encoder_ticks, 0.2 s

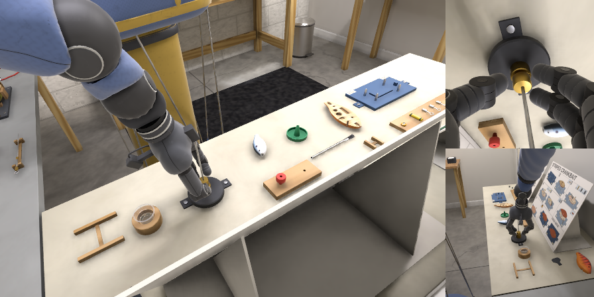R joints 95 46 -126 126 -43 -10 1, 544 -145 52, -1 31 -95, -94 32 11, 25, tips 0 -25 176, 15 23 178, -15 23 177. Torso joints 833. Base. Camera 913 -293 484, -65 37 -66, 57 82 -10
3131,2572,610,3486,1554,1931,2059,25,0,-25,176,15,23,178,-15,23,177,833,0,0,2048

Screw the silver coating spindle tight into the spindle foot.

3159,2522,586,3437,1533,2051,1792,25,0,-24,176,15,22,178,-15,23,177,834,0,0,2048
